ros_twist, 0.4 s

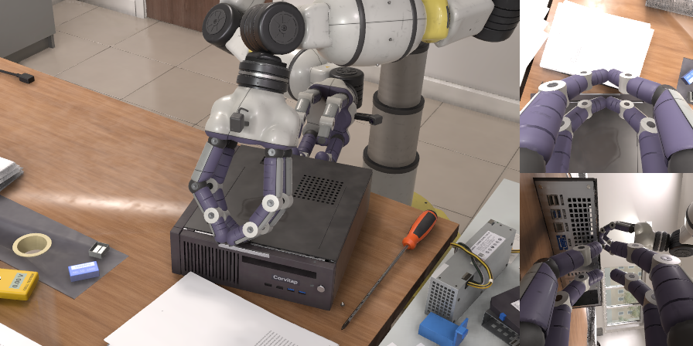R 770 188 105, 94 33 11, -10 -4 99, 14, tips 30 -20 234, 29 20 234, -29 20 234, -29 -19 235. L 1109 272 128, 47 16 -87, 32 -95 0, 0, tips 30 12 231, 29 -7 231, -29 -11 231, -29 9 231. Camera 1924 924 930, -67 -50 -55, -61 79 2

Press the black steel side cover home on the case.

right_twist: {linear: {x: 0.001, y: 0.000, z: 0.000}, angular: {x: 0.00, y: 0.00, z: 0.00}}
right_gripper: {position: 0.014}
right_thumb: {thumb_x: 0.000, thumb_y: 0.000, thumb_z: 0.000}
right_index: {index_x: 0.000, index_y: 0.000, index_z: 0.000}
right_middle: {middle_x: 0.000, middle_y: 0.000, middle_z: 0.000}
right_ring: {ring_x: 0.000, ring_y: 0.000, ring_z: 0.000}
left_twist: {linear: {x: 0.000, y: 0.000, z: 0.006}, angular: {x: 0.00, y: 0.00, z: 0.00}}
left_gripper: {position: 0.004}
left_thumb: {thumb_x: 0.000, thumb_y: 0.036, thumb_z: 0.016}
left_index: {index_x: 0.000, index_y: -0.049, index_z: 0.026}
left_middle: {middle_x: 0.000, middle_y: -0.051, middle_z: 0.024}
left_ring: {ring_x: 0.000, ring_y: 0.051, ring_z: 0.024}
